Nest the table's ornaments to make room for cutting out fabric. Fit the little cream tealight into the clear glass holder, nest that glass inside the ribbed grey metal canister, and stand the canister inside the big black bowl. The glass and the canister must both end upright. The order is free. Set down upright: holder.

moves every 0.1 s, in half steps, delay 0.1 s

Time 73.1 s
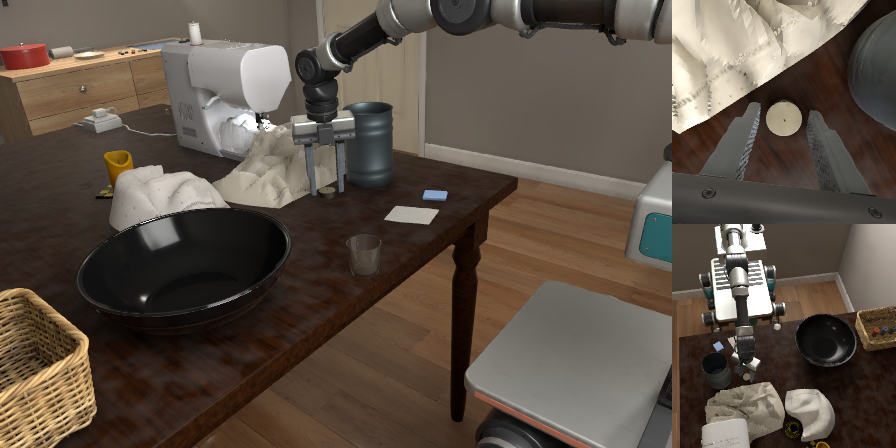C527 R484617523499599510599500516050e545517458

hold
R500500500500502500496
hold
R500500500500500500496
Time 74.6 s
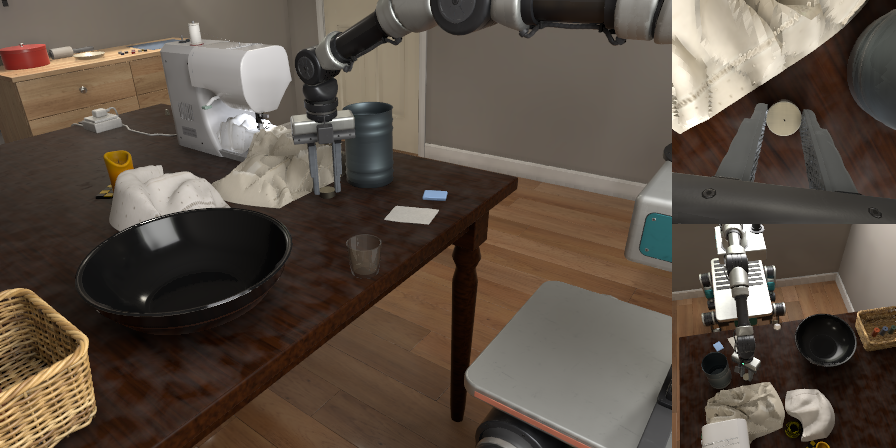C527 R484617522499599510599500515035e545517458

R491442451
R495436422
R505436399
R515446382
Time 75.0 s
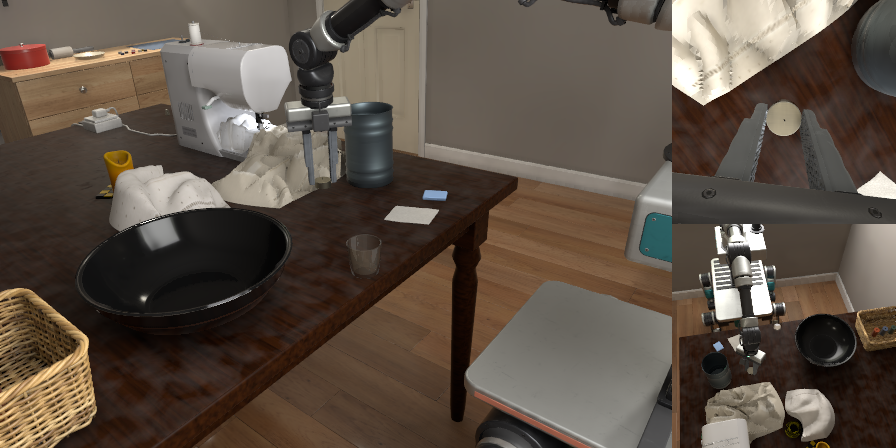C527 R483607513498599511599500515035e544503454

R522454375
R528464371
R532470372
R535476372
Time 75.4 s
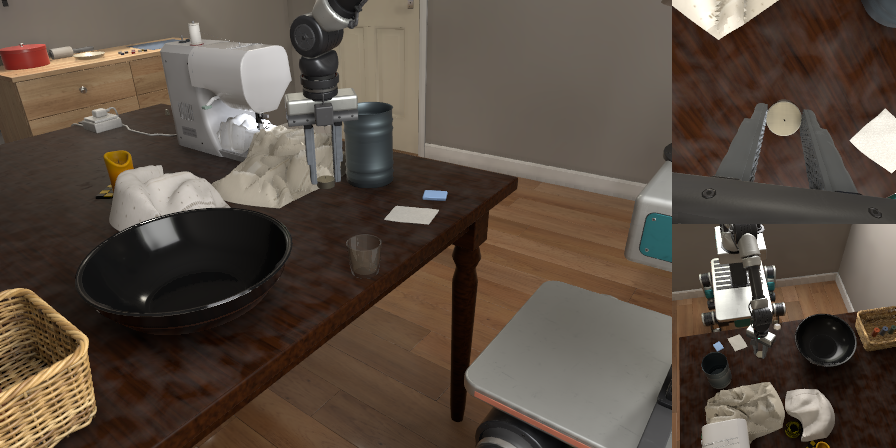C527 R486599492498599511599500515035e545481442

R538482371
R538486371
R539488370e522440437
R540490371
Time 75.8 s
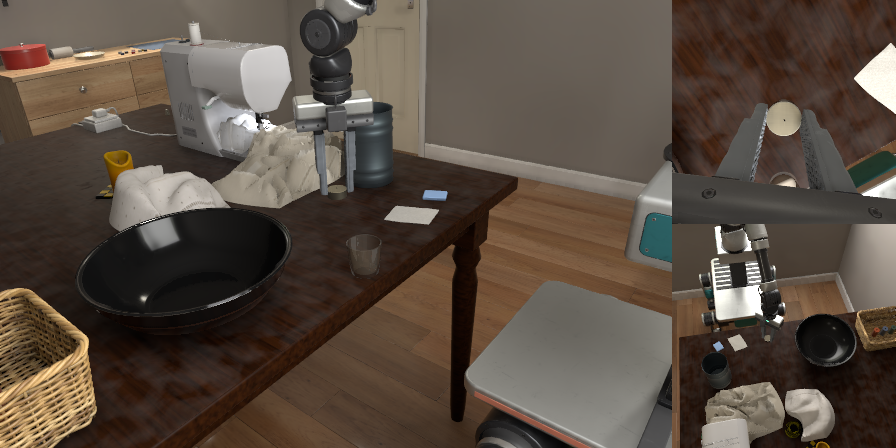C527 R492596470498599511599500515035e548467429

R539494372
R539500382
R534504396
R527506423
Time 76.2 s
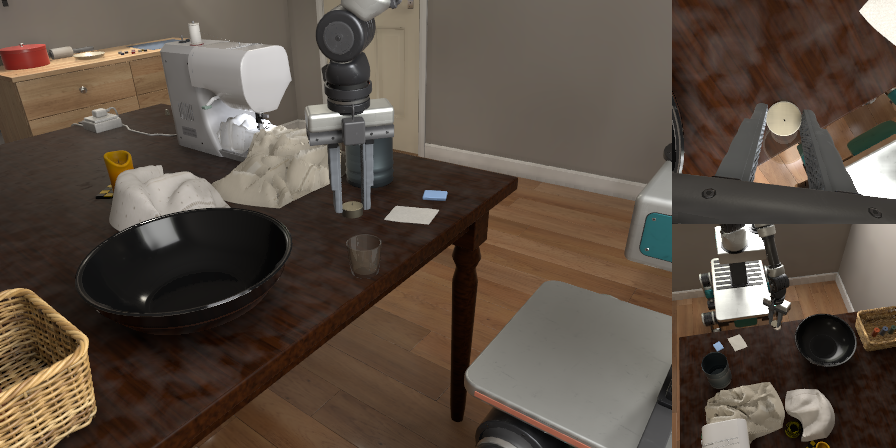C527 R498595448498599511599500515035e552458418

R517508446
R509508472
hold
R501502498
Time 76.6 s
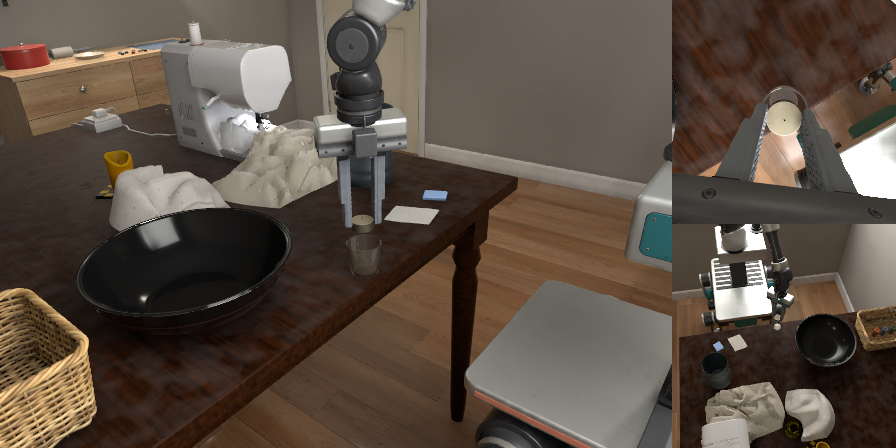C527 R501596439499599511599500515035e552456412

hold
hold
R500510500
R502524501
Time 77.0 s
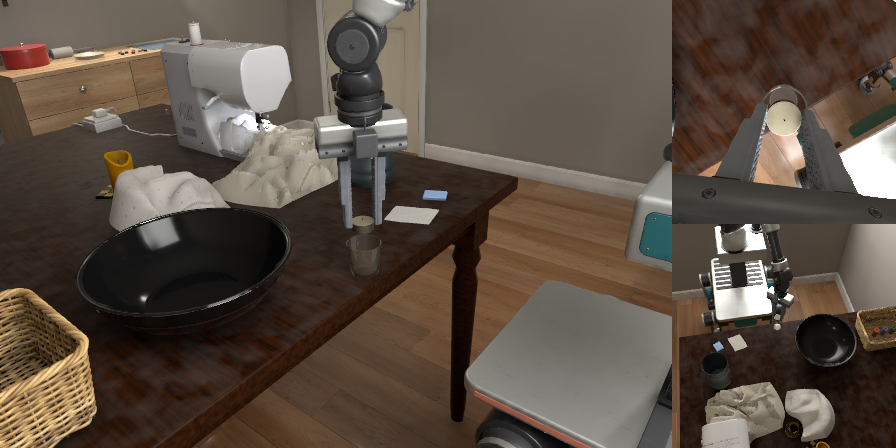C527 R501596439499599510599500515035e552456412

R502536501
R500540503
R499536502
R499526502
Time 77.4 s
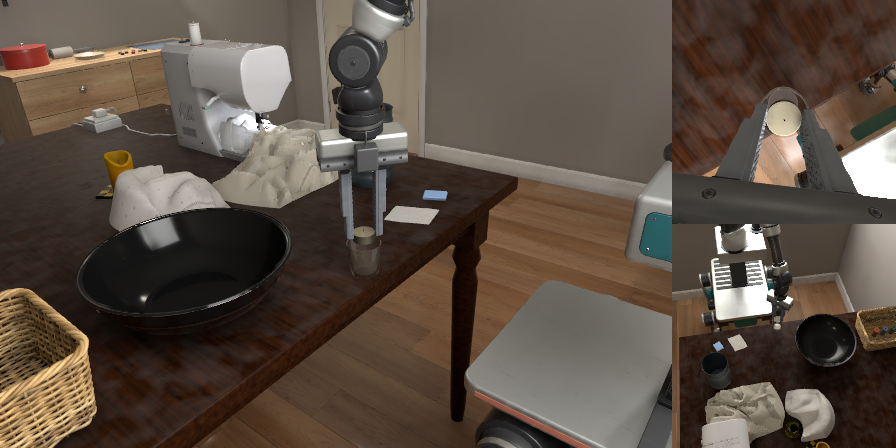C527 R501602439499599510599500515035e549459413

R500514500
R500506500
hold
hold
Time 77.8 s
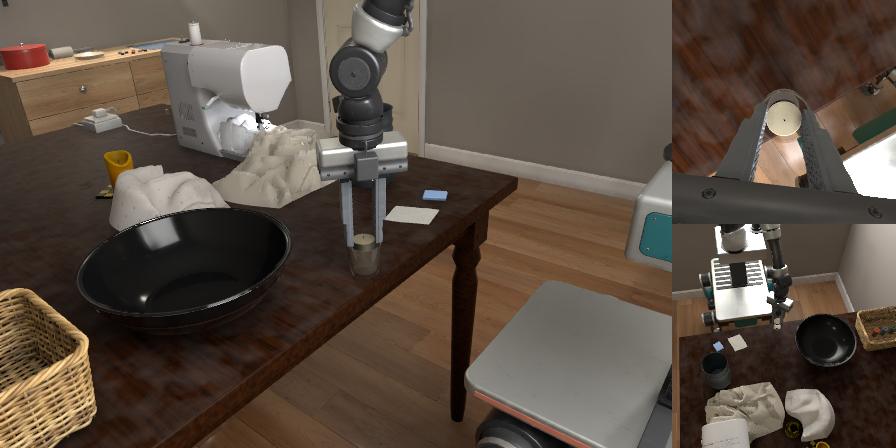C527 R501605439499599510599500515035e547461413

hold
R500500500500500500534
hold
hold
hold
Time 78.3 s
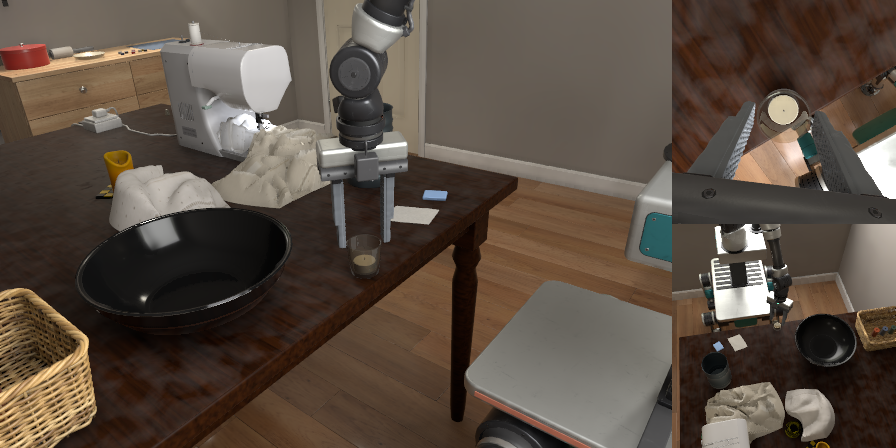C527 R501605439499599510599500515069e547461413

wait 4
R500512500504500501500
R501522498506500502492
R501522498506500502500
R500512500504500501492
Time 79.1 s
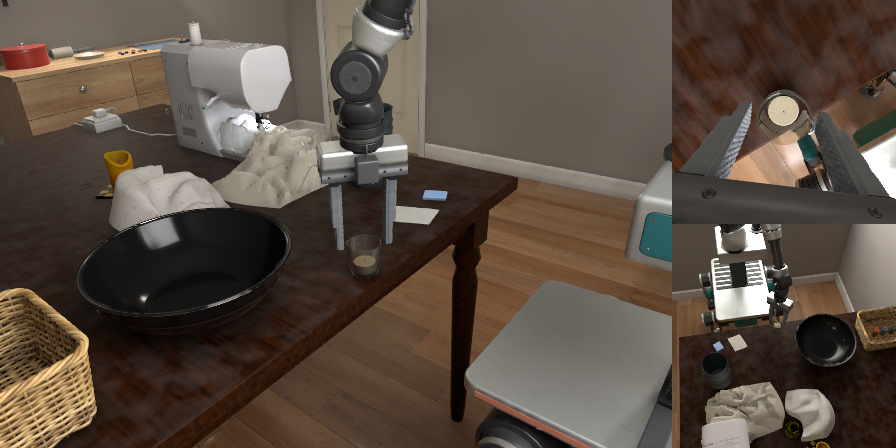C527 R501607439498599512599500515062e546462412

hold
R500502500500500500492
hold
hold
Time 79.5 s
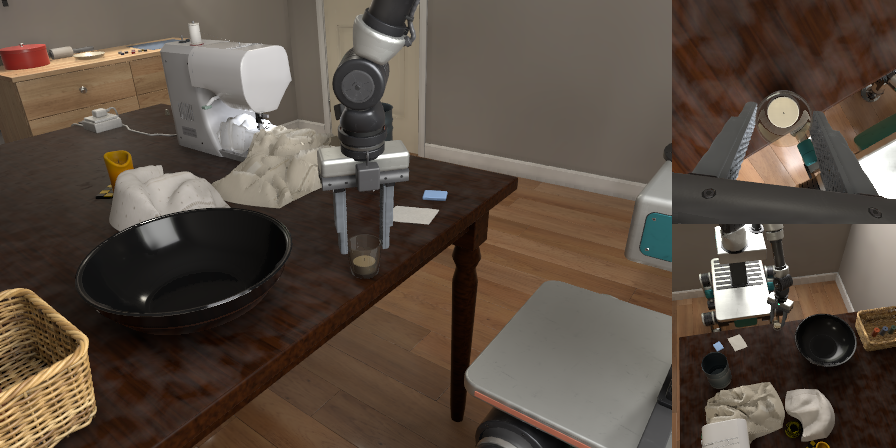C527 R501608439498599514599500515057e545463410

hold
R500490500
R500474503
R500448510
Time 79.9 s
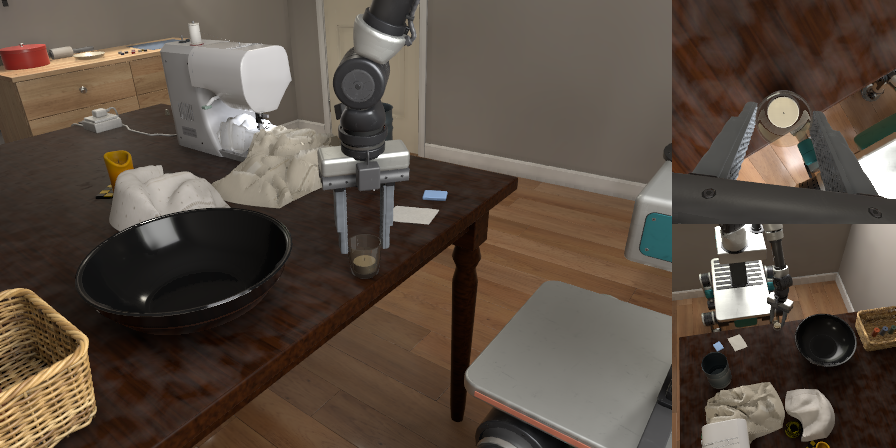C527 R501607439498599514599500515056e546463410

R502428524
R503412547
R503404570
R506408589
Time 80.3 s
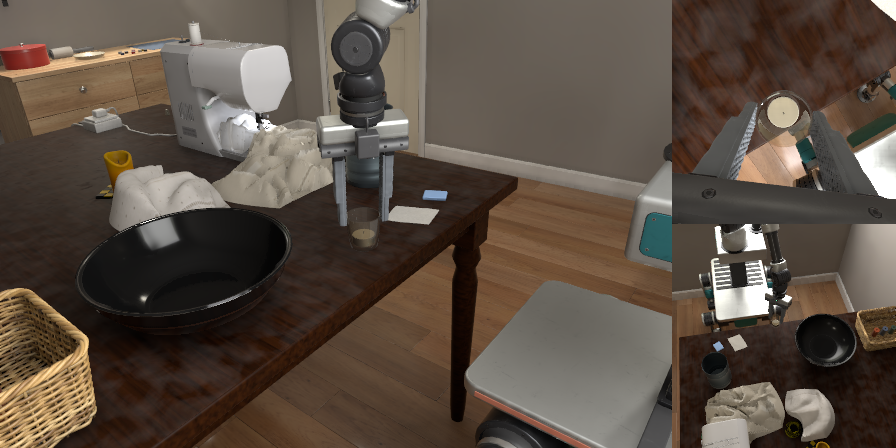C527 R502595444498599514599500515056e552456411

R505414601
R507424609
R506430616
R507438619
